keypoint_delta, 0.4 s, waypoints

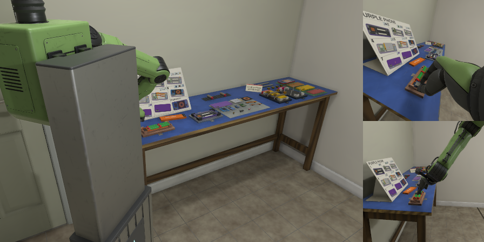R -236 619 1265, -8 88 47, 79 -23 56, 0, tips 17 35 125, 16 57 126, 6 44 68, -10 41 60. Base. Camera 722, 0 44 90, 100 -1 0

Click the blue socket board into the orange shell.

R498500500505499503497501498t500504499i501496499m500500500r500500500 B500500445
